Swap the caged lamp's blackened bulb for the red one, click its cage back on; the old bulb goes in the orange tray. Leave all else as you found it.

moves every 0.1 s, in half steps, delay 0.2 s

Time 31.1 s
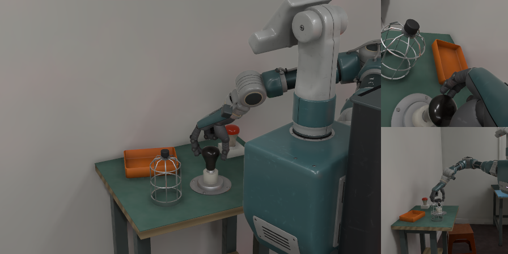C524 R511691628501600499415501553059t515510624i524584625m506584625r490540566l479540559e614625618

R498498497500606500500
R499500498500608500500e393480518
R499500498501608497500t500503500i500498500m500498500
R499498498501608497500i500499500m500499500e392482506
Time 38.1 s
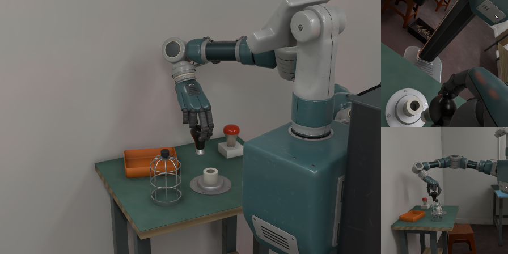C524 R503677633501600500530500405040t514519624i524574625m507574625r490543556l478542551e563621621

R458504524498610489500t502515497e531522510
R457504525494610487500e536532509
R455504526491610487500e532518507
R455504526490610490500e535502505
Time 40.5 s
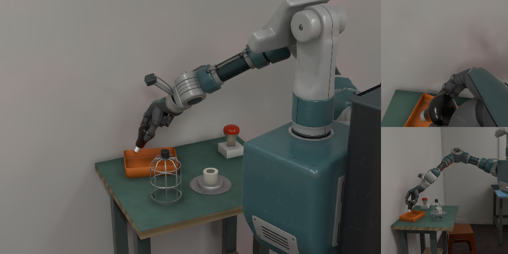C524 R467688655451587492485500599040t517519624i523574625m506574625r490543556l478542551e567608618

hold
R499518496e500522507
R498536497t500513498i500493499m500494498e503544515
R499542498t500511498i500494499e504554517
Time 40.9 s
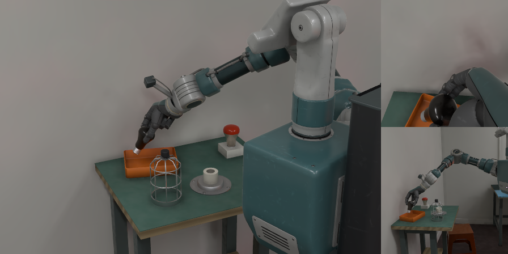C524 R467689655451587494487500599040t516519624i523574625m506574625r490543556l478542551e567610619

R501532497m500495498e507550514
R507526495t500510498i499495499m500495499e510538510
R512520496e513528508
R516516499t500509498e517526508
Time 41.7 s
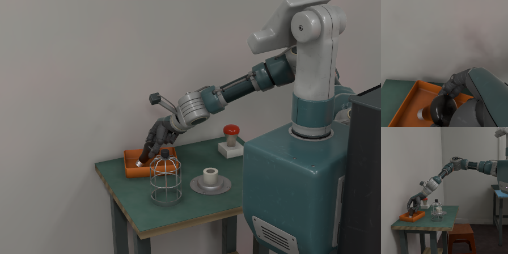C524 R469700655451587493487500599040t515518624i524574625m506574626r490543556l478542551e572625624

R513518498e512522504
R512518499e507518503
R509516499t500505499i499498499m500496498r500500501l500500501
R506510498r500499501
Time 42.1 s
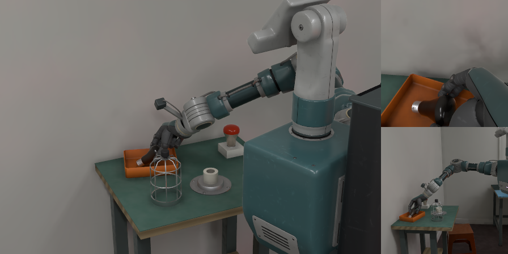C524 R473705655450587493487500599040t516519624i524573625m507575626r490543556l478542551e576629625

Ri500499500m500496499r500499502l501499502
Rt500505499m500496499
Rt500506499i500498500m500495499
Rt500505500i500498500m500496499
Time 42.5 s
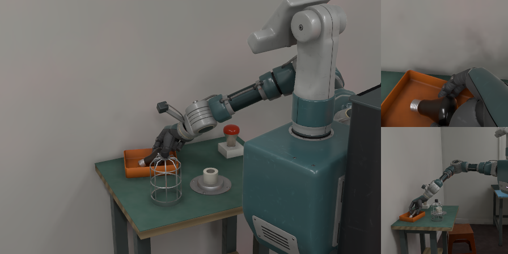C524 R474707655451587493487500599038t516520624i523572625m507574625r490542557l478541552e577631625

Rt500502500i500499500m500499500
Rt500499500i500501500m500501500
Rt500498500i500502500m500502500
Rt500498500i500503500m500502500
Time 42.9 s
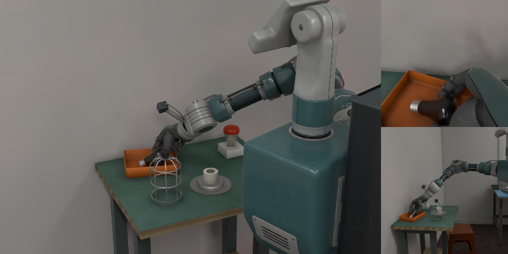C524 R474707655451587493487500599038t516520624i524572625m507574625r490542558l479541553e577631625

Rt500497500i500503500m500503500
Rt500497500i500504500m500503500
hold
Ri500503500r500500502l500499502
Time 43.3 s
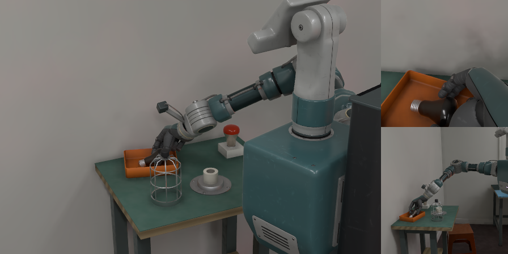C524 R474707655451587493487500599044t515517624i524575625m507577625r490542558l479541553e577631625

Rt500499500r500499505l500498503
R501496497t500499500r500500504l501498503
R501480497i500501500r500501503l501499503
R499460498502496499500t500497500i500503500m500502500r500500502
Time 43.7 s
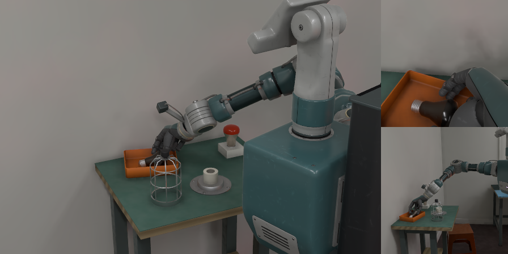C524 R474707655451587493487500599048t515516624i524578625m507579625r490541561l478539555e577631625

R500438500502476492500t500492500i500508500m500508500r500500502l500500502
R504426502503454486500l500500502e513438491
R515432507505448487500r500499501e518434488
R525446512506450488500r500499501e523460491
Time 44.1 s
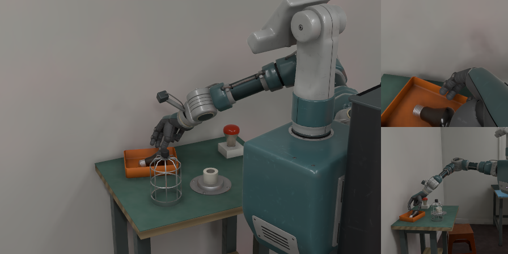C524 R474700655453588490480500598053t515513624i524581625m507581625r490542564l479539557e579627624

R531456513508452487500l500501501e534502501
R533462513508450487500r500499501e539536507
R547474516509446489500e546560510
R562482523512442489500e551570506
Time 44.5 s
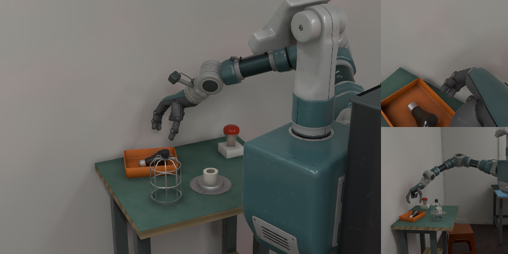C524 R480686658470593479443500582064t515507624i524586625m507587625r490541565l479539559e584618623

R577488527514440488500r500500501e539566504
R589492531516434489500e530550501
R597494535520426491500
R600494536522424492500
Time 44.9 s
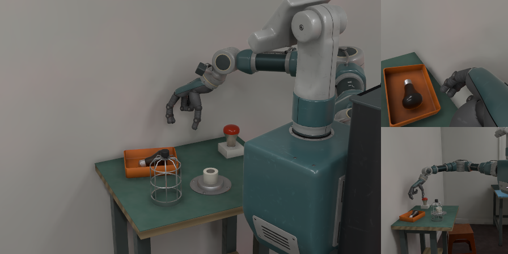C524 R495683664487597478414500551064t515507624i524586625m507587625r490540566l479539559e594631624

R600496533521424495500
R598496532522426500500
R588502529520432501500
R561512518516446501500
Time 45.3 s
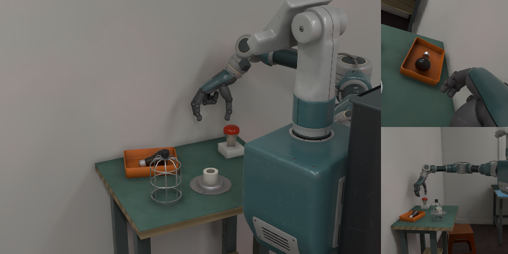C524 R514682671499599487400500506064t515507624i524586625m507587625r490540566l479539559e599636623

R533520509511460502500
R511512502507478500500
hold
hold
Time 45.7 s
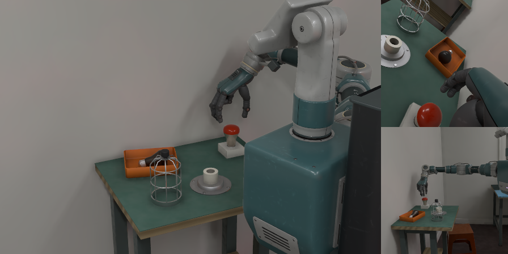C524 R528684677500600499406499466064t515507624i524586625m507587625r490540566l479539559e598639624

R501500497
hold
hold
hold
R501500497
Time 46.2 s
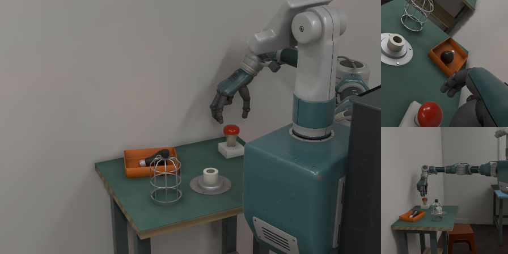C524 R528685677500600500407500463064t515507624i524586625m507587625r490540566l479539559e597639624

Re498496501
hold
hold
R499514498
R497530499t500504500i500497500m500497500
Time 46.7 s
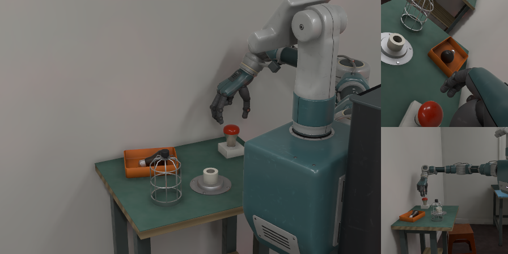C524 R528685677500600500407500463064t515507624i524586625m507587625r490540566l479539559e597638624

R497538499i500498500m499499500
R499536496t500509500i500496500m499496499r500500498l500500499
R499532496t500501500i500499500m500499500r499500500l500499500
R501524497t500505500i500497500m500497500r500500499l500500499
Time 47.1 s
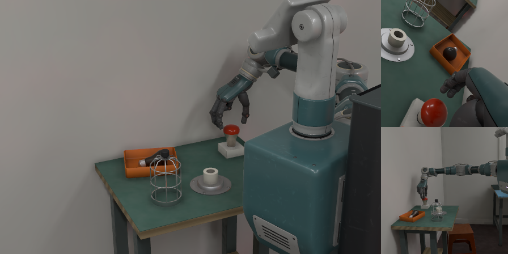C524 R528690677500600500407500463061t515509624i524585625m507586625r490540566l479539559e597640624

R501512497t500501500r500500501l500500501
Rt500504500i500495500m500495500
Rt500504500i500495500m500495500
Ri500495500m500495500
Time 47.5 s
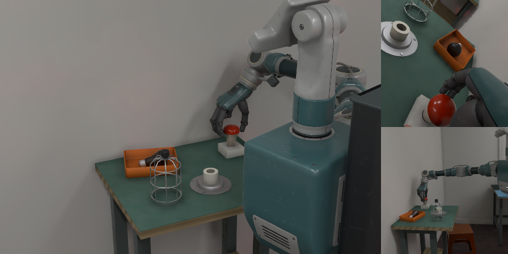C524 R528696677500600500407500463054t515514624i524582625m506583625r490540565l478539559e596643624

Rt500503500i500495500m500495500
Rt500499500i500499500m500495500
Rm500499500
Rt500506500i500498500m500499500r500500499l501500499
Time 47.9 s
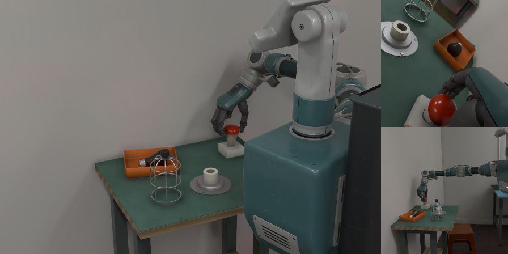C524 R528696677500600500407500463045t515517624i524577625m506577625r490540566l478539560e597643624

Rt501513499i499495500m500497499r500500497l501500497
Rt501516497i499493499m500494498
R499484496t501514498r500500497
R499470496t501514497i499491498m500492498r500500497l501500497
